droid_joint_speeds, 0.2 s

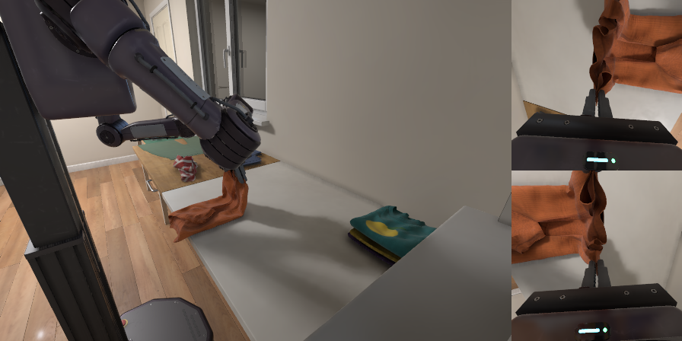R joints 38 28 -63 102 -83 -60 54, 431 -72 954, 32 -1 -95, 95 1 32, 4. L joints -1 14 -36 109 11 -85 -63, 438 74 951, 32 0 -95, -95 0 -32, 5. Torso joints 900. Base. Camera 56 -732 1305, 51 77 -39, 83 -55 -1

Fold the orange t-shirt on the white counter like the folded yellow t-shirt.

[0.12, 0.20, -0.44, 0.55, -0.01, -0.25, 0.57, 0.95, 0.00, 0.62, -0.57, 0.46, 0.28, 0.15, 0.44, 0.95, 0.001, 0.000, 0.000, 0.00]
